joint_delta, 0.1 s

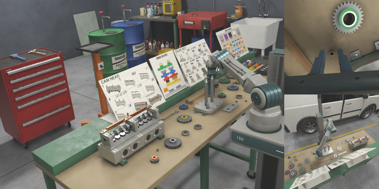R joints 115 71 -28 53 31 62 -118, -353 -547 28, 1 0 -100, 39 92 0, 27. Torso joints 569. Base. Camera 1350 481 906, -64 -66 -40, -69 72 -9

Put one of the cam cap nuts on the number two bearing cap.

R502512504495501491500500 B500500500
